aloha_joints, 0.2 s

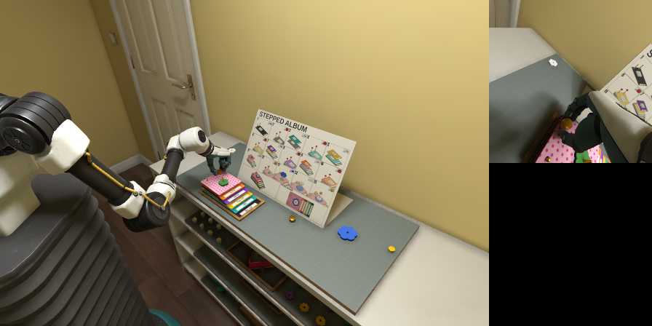R joints 8 21 94 0 -71 36, 475 -411 886, -1 0 -100, 84 -54 0, 26, tips 15 27 124, 24 67 126, 6 67 125, -10 40 63, -21 39 58. Torso joints 440. Base. Camera -468 -675 1558, 82 14 -56, 11 -99 -8
[0.134, 0.372, 1.636, 0.005, -1.235, 0.621, 0.27, 0.015, 0.027, 0.124, 0.024, 0.067, 0.126, 0.006, 0.067, 0.125, -0.010, 0.040, 0.063, -0.021, 0.039, 0.058, 0.440, 0.000, 0.000, 0.000]

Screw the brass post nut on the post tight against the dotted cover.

[0.093, 0.531, 1.663, 0.433, -1.112, 0.172, 0.27, 0.015, 0.027, 0.124, 0.024, 0.067, 0.125, 0.006, 0.067, 0.125, -0.010, 0.040, 0.065, -0.021, 0.039, 0.060, 0.440, 0.000, 0.000, 0.000]
